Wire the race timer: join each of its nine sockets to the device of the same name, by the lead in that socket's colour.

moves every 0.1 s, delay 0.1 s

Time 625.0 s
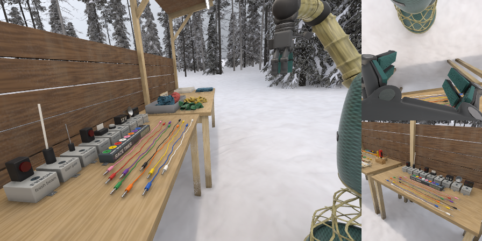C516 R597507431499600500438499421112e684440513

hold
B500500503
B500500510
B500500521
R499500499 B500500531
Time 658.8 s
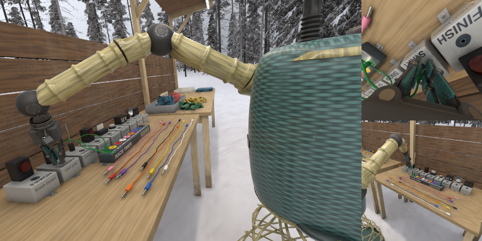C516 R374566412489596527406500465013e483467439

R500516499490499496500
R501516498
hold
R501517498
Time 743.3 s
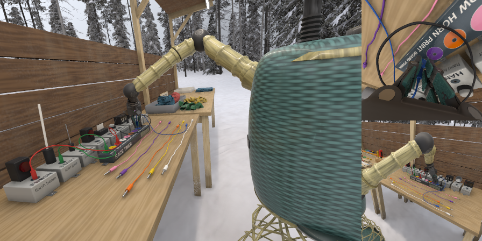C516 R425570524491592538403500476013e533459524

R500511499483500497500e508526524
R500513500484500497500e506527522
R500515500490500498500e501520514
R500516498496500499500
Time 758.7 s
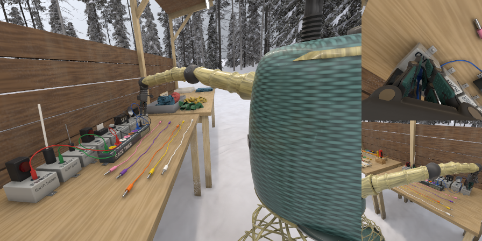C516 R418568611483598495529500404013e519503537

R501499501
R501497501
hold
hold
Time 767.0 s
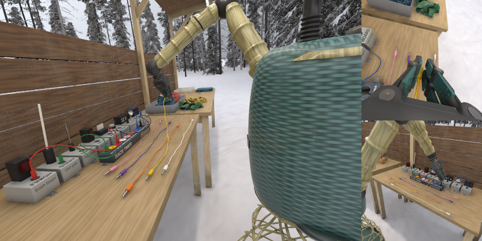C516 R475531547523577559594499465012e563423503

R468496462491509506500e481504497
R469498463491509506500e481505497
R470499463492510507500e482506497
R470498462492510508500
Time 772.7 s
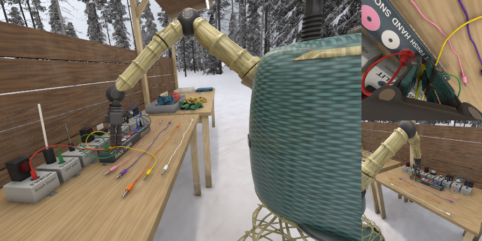C516 R413572460484598493539500408013e514442486

hold
R501507500
R501499500
R501497500
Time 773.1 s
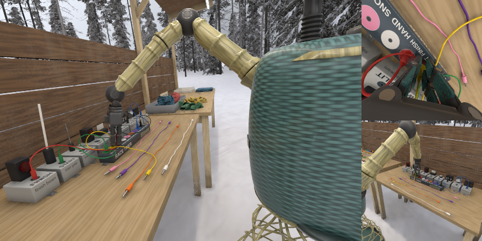C516 R413572460486599494539500408013e514442485

hold
hold
R501497500500500500515
hold
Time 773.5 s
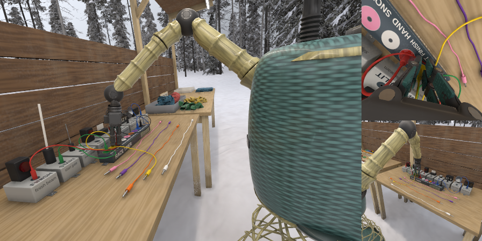C516 R413572460487599494539500408013e514442485

hold
hold
hold
hold
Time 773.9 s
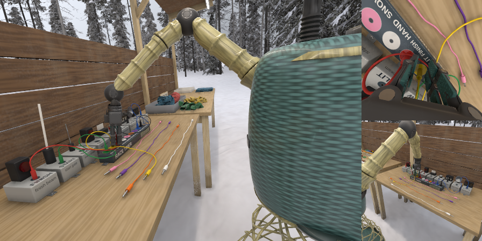C516 R413571460487599494539500408028e514442485

R500500499
hold
hold
R504489501500500500503
R507477503
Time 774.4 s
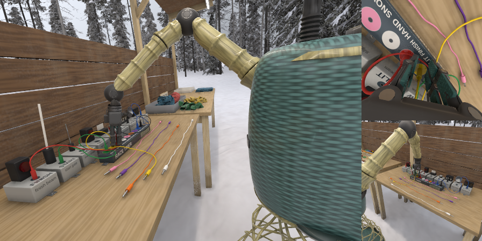C516 R413571460487599494539499408028e514442485

R508473503496504498500
R508476501492508495500
R506479502490510493500
R506479501489512492500
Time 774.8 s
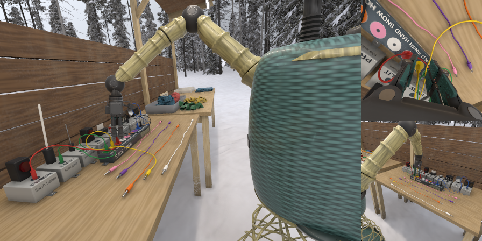C516 R417560461491599488531491405031e520439489

R507478499488513492500
R507479498488513491500
R508481498489512491500
R509482496489512490500e507505515
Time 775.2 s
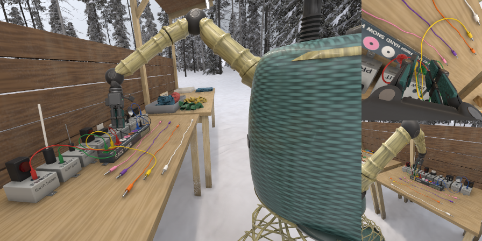C516 R420551461500596471510472405031e524440496

R510481493490513490500e507504513
R511483492491513490500e507502509
R512486489490512490500e506501507
R513488487490512489500e506500506
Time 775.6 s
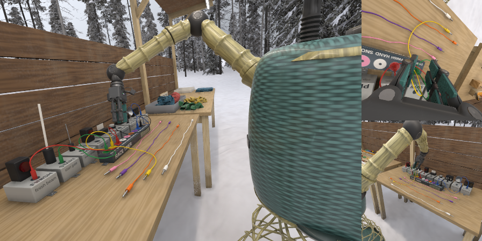C516 R424543458507590457486458410031e527441502

R513491486491513489500e505500505
R513494484492513489500e505500505
R513497482492513489500
R513499481492513488500
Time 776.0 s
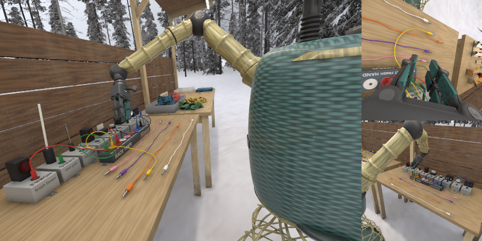C516 R430539451511582444462451421031e530441504

R512501481493513488500
R512502481493512488500
R512503480493513488500
R512504480493513489500
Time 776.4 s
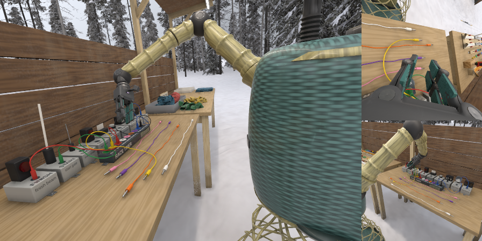C516 R436540443513573433439453436031e531441505

R513504479494513489500
R513504478494514488500
R514504478495514488500
R514505478495514488500
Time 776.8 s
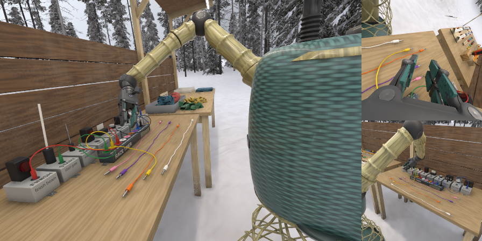C516 R442542434511564424419461455031e532440505

R515506476495514489500
R516507475495514489500
R517508474495515489500
R518510473496515490500
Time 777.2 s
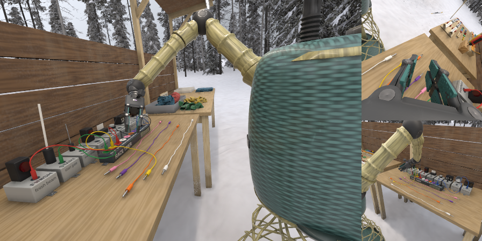C516 R448545423504557418406474477031e534439506

R519514473496515490500
R519519473495515490500
R517527476495516491500
R514534481495515492500
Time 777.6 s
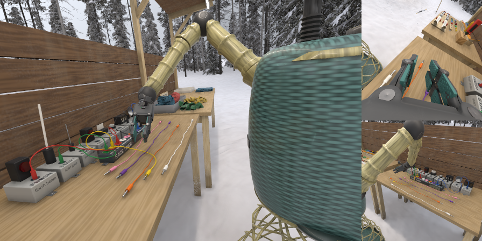C516 R457552411493552415401488501031e535441508

R510535488495513493500
R506535494495511494500
R502529498497506497500
R501522499499503499500
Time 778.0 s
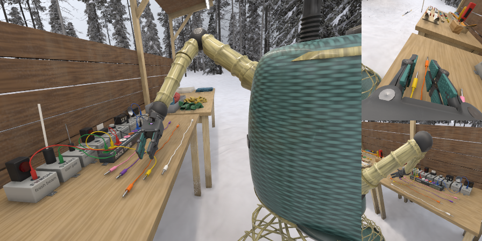C516 R461568407482547414402500520031e530456520

R500511499
R501504500500500500500
R500500500
hold
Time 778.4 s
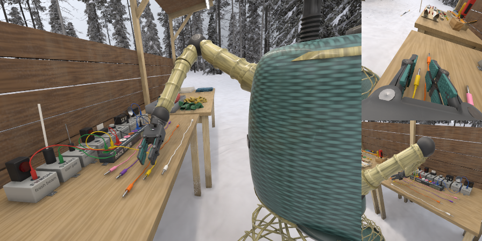C516 R461572407481547414402500521031e528463524

hold
hold
R499508501500501500490
R499517502
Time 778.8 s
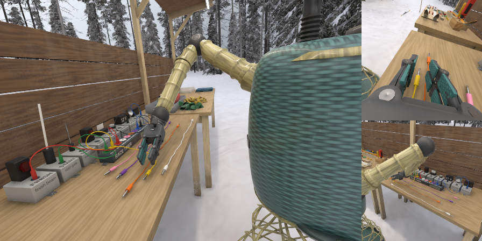C516 R461572406481547414402500521031e527463524

R499520502
R499518500
R500514499
R501511500
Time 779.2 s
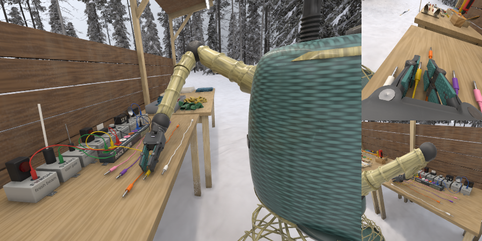C516 R460581407481547414402500522021e524471527

hold
hold
hold
R500503500500500500479
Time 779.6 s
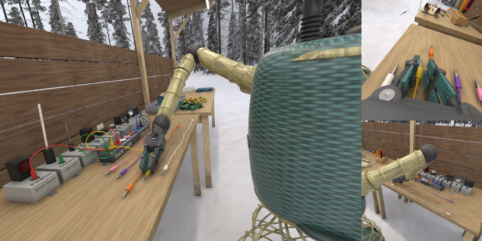C516 R460582407480547414402500522021e523474528

hold
hold
R500502499501500499500
hold
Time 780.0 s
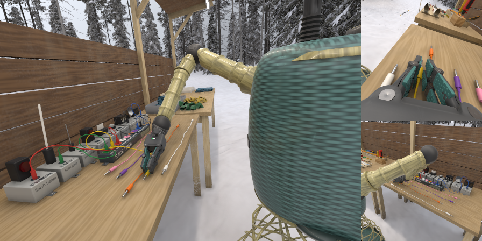C516 R460582407480546413402500522013e524475529

hold
R498491501503501498500
R495478504505501497500
R493466504509499497500e510440463
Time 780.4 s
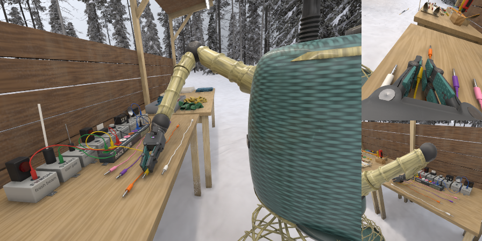C516 R459580408480549415403501523013e524471527

R491460504513497497500e514432452
R488455505516496496500e518428441
R487452505518496495500e521430433
R486451505518494495500e520435424
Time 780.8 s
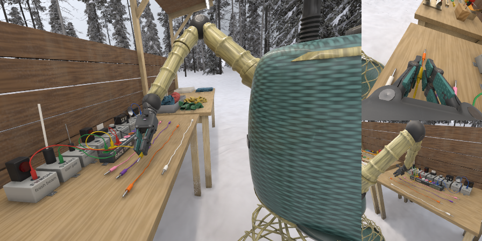C516 R455562410487565425402502519013e530444508

R484450506518493496500e518443418
R480453509518492496500e513458423
R477456513517490496500e506472432
R472463517516489497500e497486444
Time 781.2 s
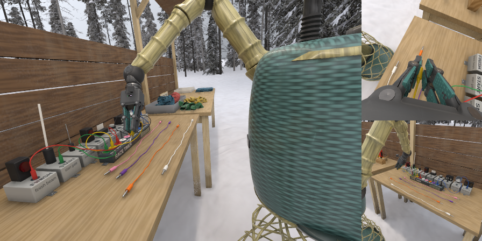C516 R447540414498583444400503509013e539420475

R468469521516488498500e488496456
R466478525515487499500
R465486527514487499500
R464493529514487501500
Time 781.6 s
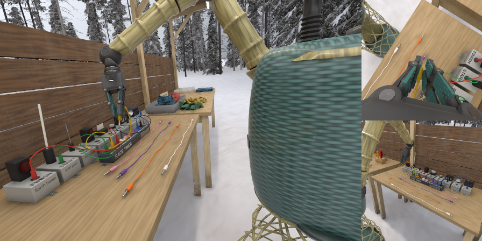C516 R434528424508593465401506491013e535417456

R463497529514486502500
R465498529514486503500
R466499530513486505500
R467500530512485506500
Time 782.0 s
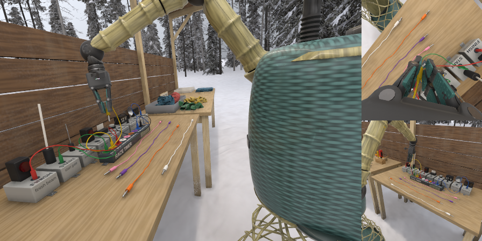C516 R418526436510599487404506472013e524423448

R467500531513486507500
R468500530513486508500
R470500529512487509500e491506497
R471502530512487510500e493505499
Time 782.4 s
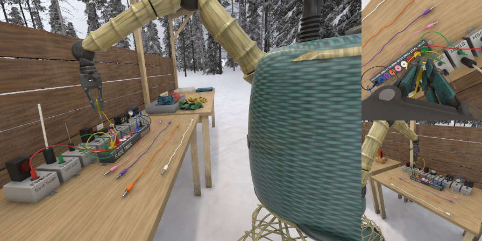C516 R404526449501600506411503454013e517427445

R471505531513488511500e493505496
R473513529513489511500
R476521526513490511500
R481534520514491511500
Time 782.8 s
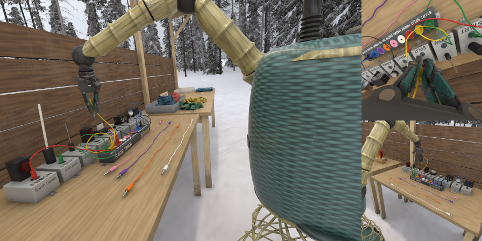C516 R392530462483596522420500440013e514430444

R488543514514492511500
R494543507509494508500
R498538503
R499533502501499501500
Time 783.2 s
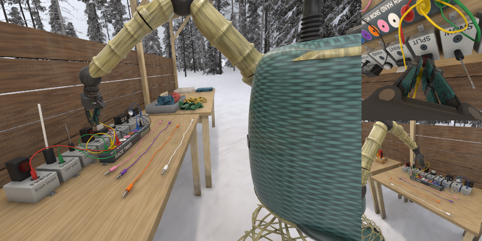C516 R387547467468589534427500432013e509434434

R499525501
R501513499
hold
R501500500
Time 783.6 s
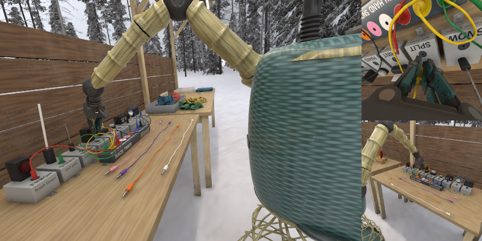C516 R386556468468588534427500432013e504439432

hold
R500501499
R501506499
R503512499e496504501
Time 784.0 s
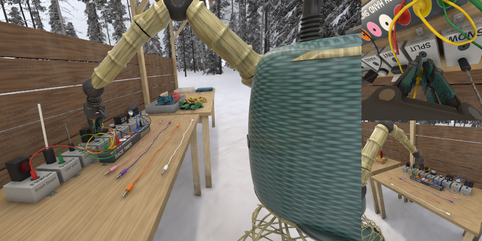C516 R387556468468588534427500432013e504439432

R502514499
R500511499
R500508499
R500508500
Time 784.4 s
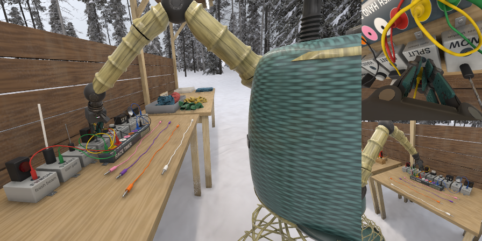C516 R387562467468588534427500432013e502440432

hold
R500502500
hold
hold
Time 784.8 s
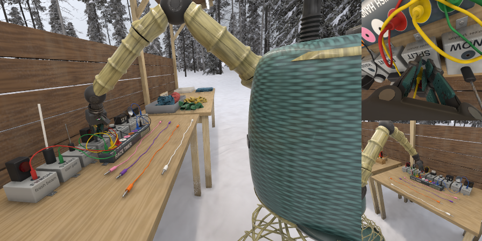C516 R387564467468588534427500432013e501441431

hold
R500504500495500495500
R500508499490500491500
R500511500488500490500
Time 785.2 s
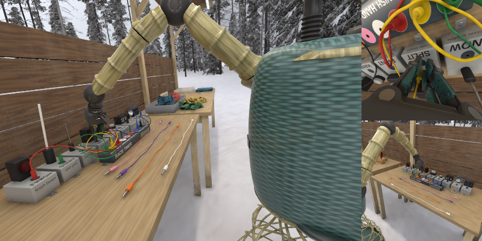C516 R387564467472591531427500432013e501442435

R500512499487500489500
R500512499487500489500
R500516499487500489500
R500521499491499492500
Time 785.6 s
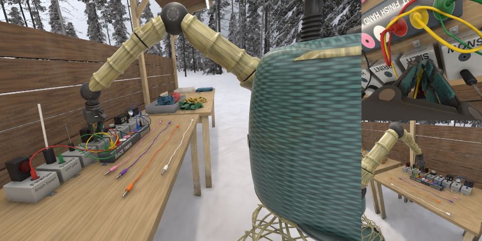C516 R387565468485598516426500432013e498446452

R500521499495499496500
R501517498
hold
hold
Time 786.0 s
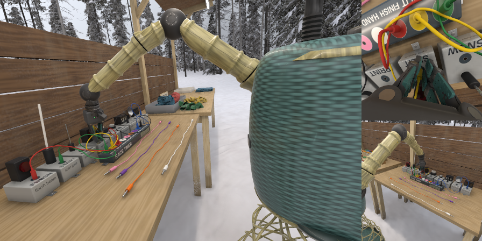C516 R387568468488599512427500432012e496450458

R500507498
R500499498
R501497498
hold
hold
